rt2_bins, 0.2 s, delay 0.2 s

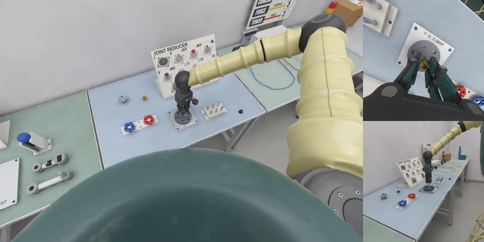R 632 -135 91, 0 0 -100, -44 90 0, 19. Base. Head -12 60. Camera 116 -15 859, 50 -10 -86, -21 -98 0

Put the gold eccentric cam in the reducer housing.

0 128 128 126 128 128 128 233 128 128 128 128 128
